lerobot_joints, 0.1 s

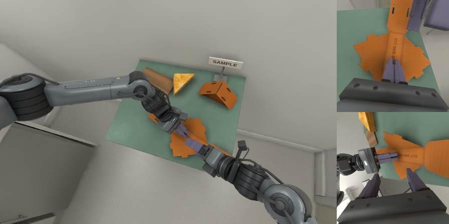R joints -11 48 -20 109 -44 -1 -68, 354 -156 87, 29 77 -57, -20 -54 -82, 72. L joints 54 9 -90 64 -52 3 -156, 410 -97 19, -21 -54 -82, -93 36 0, 5. Torso joints 585. Base. Camera 265 -169 670, 31 23 -92, 30 -94 -14
{"right_j1.pos": -11.5, "right_j2.pos": 47.6, "right_j3.pos": -20.3, "right_j4.pos": 109.5, "right_j5.pos": -44.1, "right_j6.pos": -0.9, "right_j7.pos": -68.3, "right_grip.pos": 77, "left_j1.pos": 53.8, "left_j2.pos": 8.8, "left_j3.pos": -89.9, "left_j4.pos": 63.5, "left_j5.pos": -51.6, "left_j6.pos": 3.2, "left_j7.pos": -155.7, "left_grip.pos": 6, "t1.pos": 584.5, "forward.pos": 0.0, "left.pos": 0.0, "turn_left.pos": 0.0}

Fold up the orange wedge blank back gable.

{"right_j1.pos": -17.8, "right_j2.pos": 47.2, "right_j3.pos": -21.2, "right_j4.pos": 112.6, "right_j5.pos": -39.5, "right_j6.pos": -2.8, "right_j7.pos": -71.6, "right_grip.pos": 77, "left_j1.pos": 53.5, "left_j2.pos": 8.5, "left_j3.pos": -90.2, "left_j4.pos": 62.9, "left_j5.pos": -51.1, "left_j6.pos": 2.9, "left_j7.pos": -156.0, "left_grip.pos": 8, "t1.pos": 584.0, "forward.pos": -0.1, "left.pos": 0.1, "turn_left.pos": 0.0}
